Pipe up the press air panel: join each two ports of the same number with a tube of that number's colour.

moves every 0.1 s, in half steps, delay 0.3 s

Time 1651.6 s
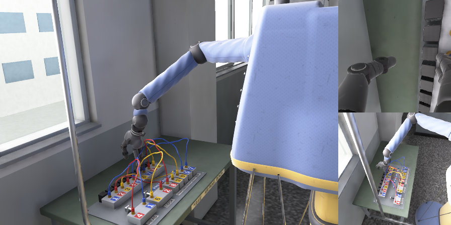C516 R434668625465589528570545445086t500492674i515599674m485603670e542533654

R499492498
hold
hold
hold
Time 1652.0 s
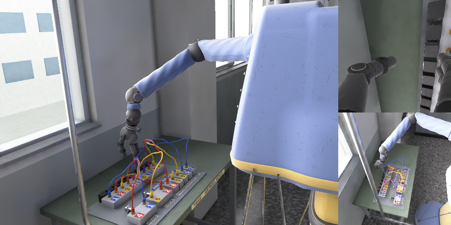C516 R433665626472593522573536442086t500493674i515599674m485603670e541531653

hold
R510496493503500503500
R517494488504500505500
R521492485506500506500
R519492488506500506500
R512498490
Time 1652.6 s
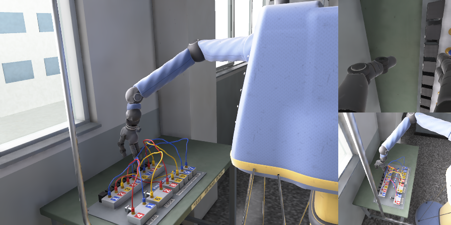C516 R434665625471593524573538443086t500493674i515599674m485603670e543531654

R505504494
R501508497
R501512497
R501516497
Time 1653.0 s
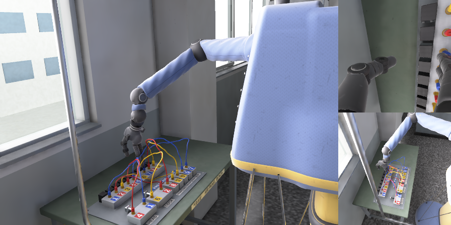C516 R437665624467591526572542444085t500493674i515597675m485603670e544531655

R501518497
R503518497
R504516499504500507500
hold
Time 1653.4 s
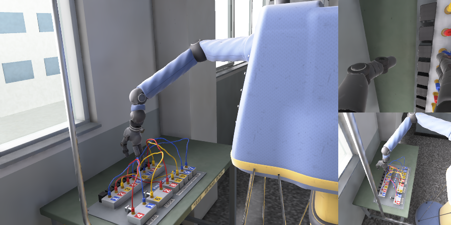C516 R437666624470592525572539443085t500492674i515597675m485603670e543532654

hold
R501516497
R499516498
R498516501
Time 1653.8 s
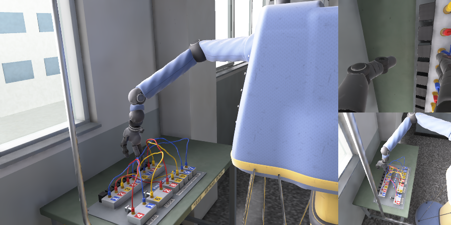C516 R437666624471593524573538443085t500492674i515597675m485603670e543532654

R498516501e508512504
R499516498
R499516498
hold
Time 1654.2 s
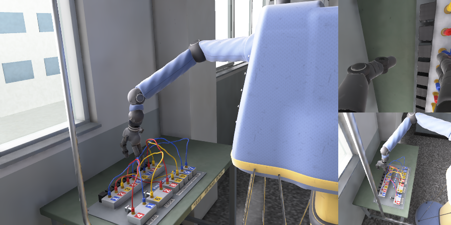C516 R436666624472593524573537443086t500492674i515599674m485603670e542532654

hold
R502518499
R500520500
R502522499
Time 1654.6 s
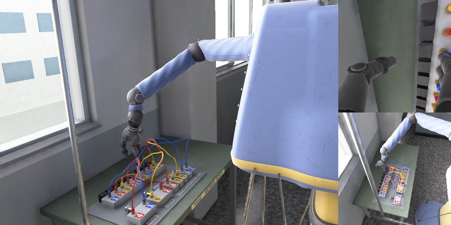C516 R436666624472593524574537443086t500493674i515599673m485603670e541531653

R501524497
R501524497
hold
hold
